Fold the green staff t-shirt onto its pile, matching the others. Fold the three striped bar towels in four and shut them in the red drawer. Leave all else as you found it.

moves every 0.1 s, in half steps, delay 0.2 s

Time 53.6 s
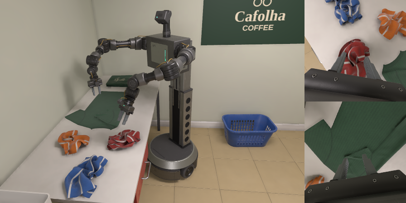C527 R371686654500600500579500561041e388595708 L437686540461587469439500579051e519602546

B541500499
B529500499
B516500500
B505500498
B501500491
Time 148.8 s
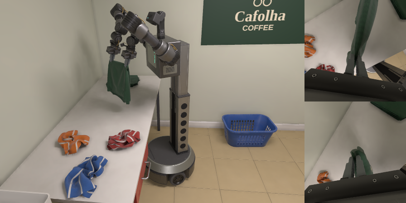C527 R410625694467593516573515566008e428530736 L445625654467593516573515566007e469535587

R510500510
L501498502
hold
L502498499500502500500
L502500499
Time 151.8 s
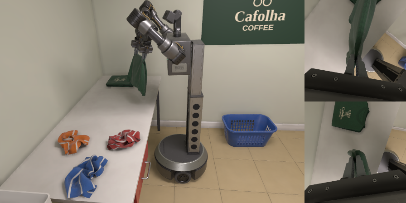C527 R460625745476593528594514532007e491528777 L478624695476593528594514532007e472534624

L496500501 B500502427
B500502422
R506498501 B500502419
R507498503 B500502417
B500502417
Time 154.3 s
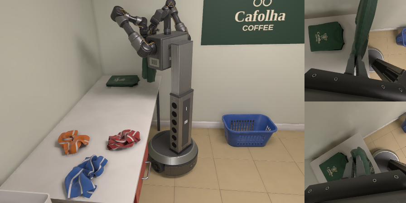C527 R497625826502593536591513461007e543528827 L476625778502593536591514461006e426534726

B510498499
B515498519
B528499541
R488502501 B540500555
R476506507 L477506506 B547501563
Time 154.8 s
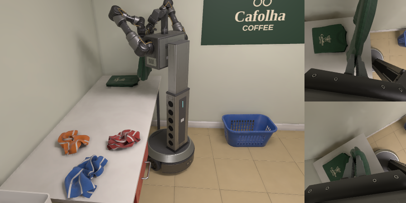C527 R486624829498593537593515467007e531528835 L468624779498593537593515467006e418534729

B548501564
B543501559
B533500547
B520499531
R514494495 L514494495
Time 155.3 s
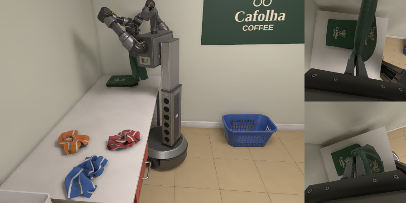C527 R446625833493593535598513485007e490528846 L438625780493593536598513485006e402535719

R513498501 L510496500
hold
hold
R496500501
hold
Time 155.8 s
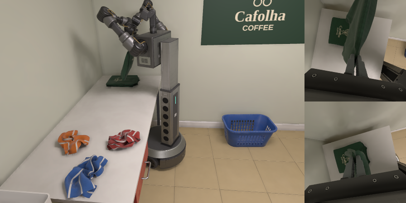C527 R445625832491593535598514487007e486528847 L438624779491593536598514487006e401534718

hold
hold
hold
hold
B500500500
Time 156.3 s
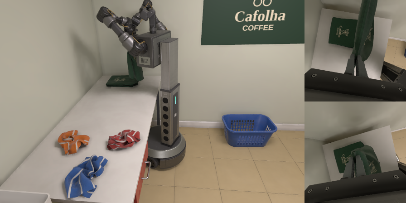C527 R445625832492593535598514487007e486528847 L438625779492593536598514487006e401534718

hold
hold
hold
hold
hold
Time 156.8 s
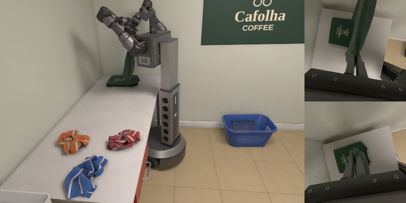C527 R444625832492593535598514487007e486528847 L438625779492593536598514487006e401534718

hold
hold
hold
hold
hold
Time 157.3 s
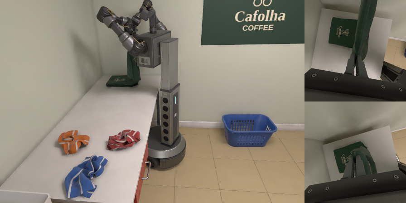C527 R444625832492593535598514487007e486528847 L438625779492593536598514487006e401534718

hold
hold
hold
hold
hold
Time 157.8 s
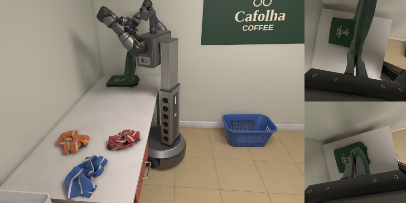C527 R445625832492593535598514487007e486528847 L438625779492593536598514487006e401534718

hold
hold
hold
hold
hold
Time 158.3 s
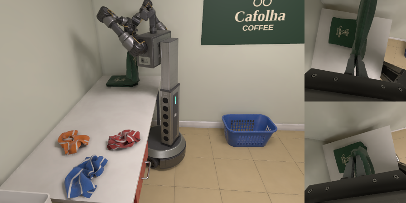C527 R445625832492593535598514487007e486528847 L438625779492593536598514487006e401534718

hold
hold
hold
hold
hold
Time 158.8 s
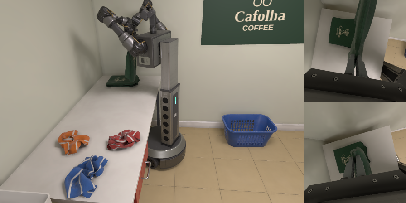C527 R445625832492593535598514487007e486528847 L438625779492593536598514487006e401534718

hold
hold
hold
hold
hold
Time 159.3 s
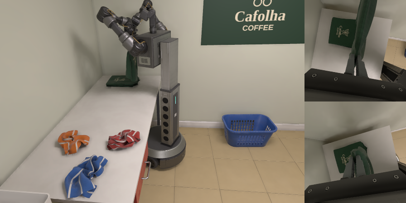C527 R445625832492593535598514487007e486528847 L438625779492593536598514487006e401534718

hold
hold
hold
hold
hold
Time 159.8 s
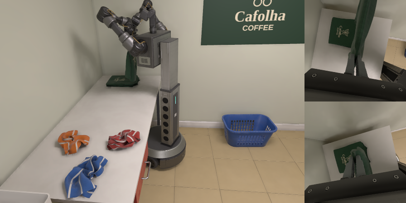C527 R445625832492593535598514487007e486528847 L438625779492593536598514487006e401534718

hold
hold
hold
hold
R506500505 L506500505
R512500513 L512500513
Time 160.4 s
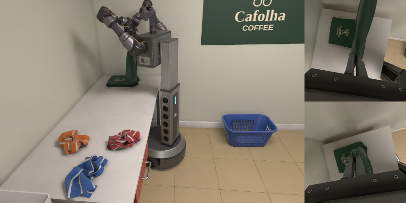C527 R445625832492593535598514487007e486528847 L438625779492593536598514487006e401534718

R519502523 L519502523
R525506529 L525506531
R528510532 L529510534500498500500
R527514535 L529512534
R526516533502498499500 L525514531
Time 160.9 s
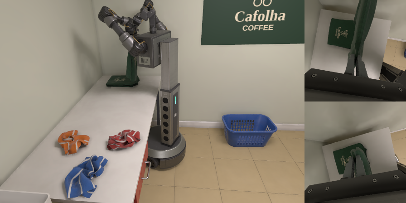C527 R448625836492593535598514487007e490530852 L442626784492593536598514487006e405535726

R524516530 L524518530499500498500
R524522530500500497500 L524524530499500496500
R524528530499500496500 L524528530
R516532523499500496500e497518520 L515532524499500496500
R505534514 L505534514
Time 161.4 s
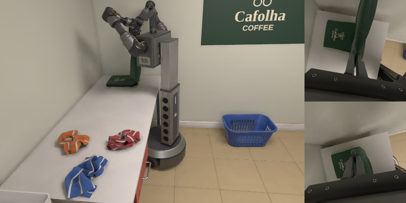C527 R455630844493593536598513487007e494534860 L448630792493593535598512488006e409538737

R487536506500500497500 L487536506500500497500
R472536503 L474536501e479526505
R464534501 L464536501
R464532501 L464532501
R466530504 L465530503
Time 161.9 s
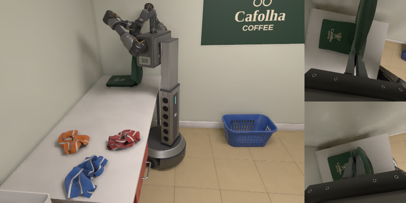C527 R453639848495593535599510488007e487540862 L446639795495594535599510487006e405545741

R467528506 L466528504
R465526506 L465526506
R463526504 L463526504
R462526502 L462528502
R462526502 L463526504
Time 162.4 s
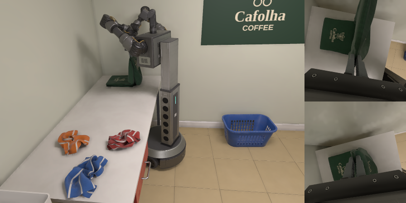C527 R444647849495593535599510487007e478547862 L438647796495594535599510487006e397553740

R463528504 L463528504
R466528504e473522493 L466528504
R466530504e474520491 L466528504
R466528504 L465528503
R465528503 L465528503
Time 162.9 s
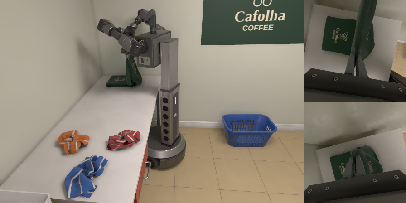C527 R435654850495593535599510487007e471553860 L428654797495594535599510487006e391561737

R465528503 L465530503
R466530504 L466530504
R466530504 L466530504
R466530504 L465528506e482524488
R466530504 L466530504e487520492
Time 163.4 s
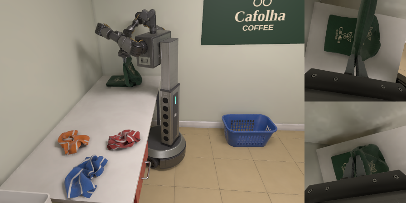C527 R426661851495593535599510488007e464560859 L420662798495594535599510487006e386568735

R466530504 L468530503e487522492
R468530503 L468530503
R471526504 L470526502
R475524503 L472524503
R480518502 L481518501
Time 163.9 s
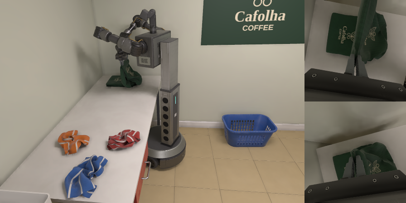C527 R418669852495593535599510487007e458567856 L411669800495594535599510487006e382574732

R487512502 L487512502
R494504502
R500502500
hold
hold
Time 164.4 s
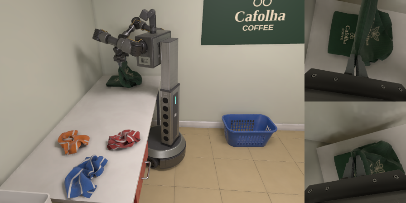C527 R414673853495593535599510488007e457570855 L407673800495594535599510487006e381577732

hold
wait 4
R506490498 L506490498
R513480498 L510482497
R520468498 L520468498
R527460496 L527462496
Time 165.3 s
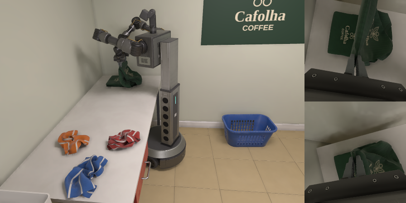C527 R415671852495593535599510488007e457569856 L408671800495594535599510487006e381576732

R531454495 L533454494
R535452494e529456506 L535452494500498500500
R535452494e532456507 L535452494
R535452494e532458507 L537452496502500499500
R537454496e533460506 L538454495
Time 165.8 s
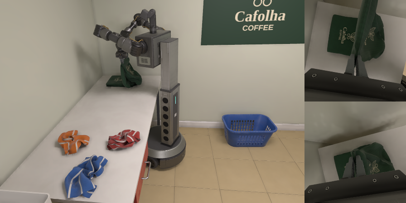C527 R423660851494593535599511488007e464559858 L416660799494593535599511488006e385567733

R538454495499500498500 L537452496500500497500
R540454494 L537454493
R538452495500500497500 L540452494
R541454495499500496500 L541454495499500498500
R541456495 L541454495498500497500
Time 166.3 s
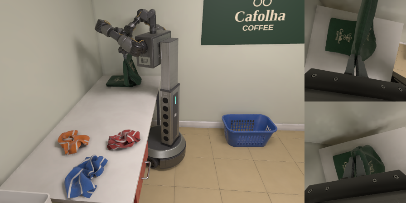C527 R432648850495594535599510488007e473550859 L425648797496593536599509488006e390557733

R541456495500500497500 L541456495
R541456495500500497500 L541458495500500497500e528460497
R541458493e540462494 L541458493500500497500
R542458490499500496500e541454485 L542458490499500496500
R543458489e544448476 L542458487
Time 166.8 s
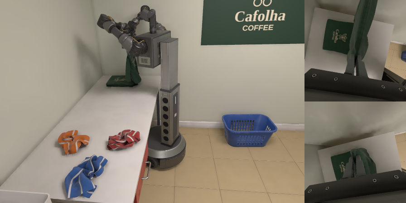C527 R442638849497594535599508488007e483541860 L435638796498594535599507488006e397547733

R542460487499500496500e544454479 L541460485499500496500
R540464487 L540464487
R534468486499500496500 L535468487
R526476491 L527476490500500497500
R518484494 L520484493
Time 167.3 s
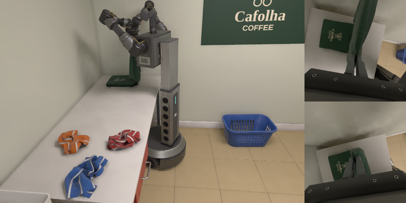C527 R452628846500594534599505488007e493531856 L446628793500594535599505488006e403539731

R508492497 L508492494
hold
hold
hold
hold
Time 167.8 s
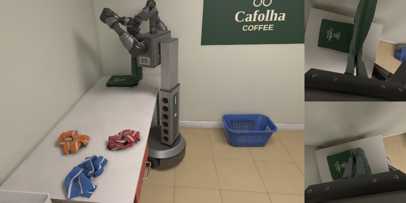C527 R455626845501594534599504488007e495529855 L448626792501594535599503488006e404538730

R502498499
hold
hold
hold
R500500500
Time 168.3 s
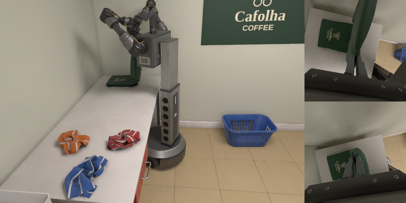C527 R455626845501594534599504488007e495529855 L448626792501594535599503488006e404538730

hold
hold
hold
hold
hold
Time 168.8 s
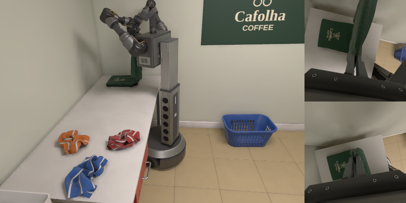C527 R455626845501594534599504488007e495529855 L448626792501594535599503488006e404538730

hold
hold
hold
hold
hold
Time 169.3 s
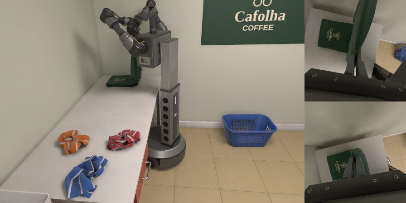C527 R455626845501594534599504488007e495529855 L448626792501594535599503488006e404538730

hold
hold
hold
hold
hold
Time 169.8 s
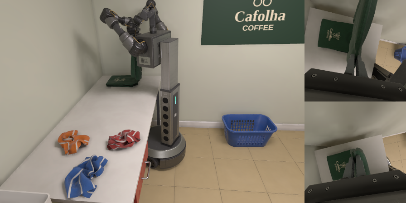C527 R455626845501594534599504488007e495529855 L448626792501594535599503488006e404538730

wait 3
B492500497
B478500490
B462501483
L515494494 B450501477
B444501475
B445501476
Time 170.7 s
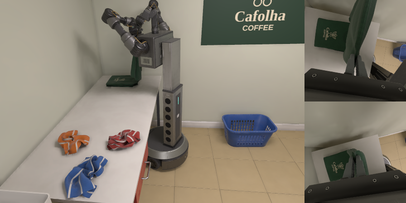C527 R473626839503594534598503483007e512529849 L464626787503594535599503483006e415538727

B453501478
B466501485
B482500493
hold
hold
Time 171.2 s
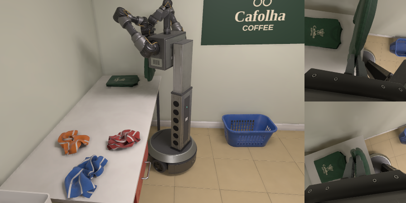C527 R497625830504594534597504477007e537529837 L484625779504594535597504478006e433538722

hold
hold
hold
hold
hold
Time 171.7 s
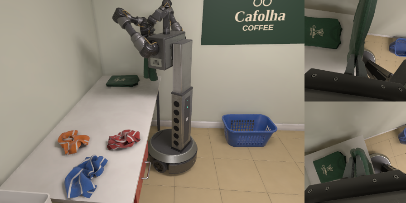C527 R495626831504594534597504478007e536529837 L483626779505594535597503478006e432538722

hold
hold
hold
hold
hold
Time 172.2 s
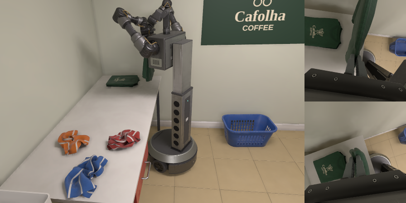C527 R495626831504594534597504478007e537529837 L483626780505594535597503478006e432538722

hold
hold
hold
hold
hold
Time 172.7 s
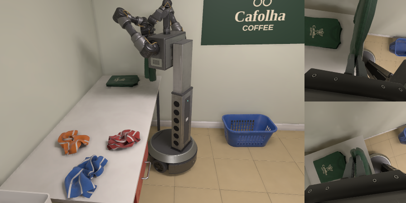C527 R495626831504594534597504478007e537529837 L483626780505594535597503478006e432538722

hold
hold
R500508500 L500508500
R499516498 L499518498
R497528500 L497528500
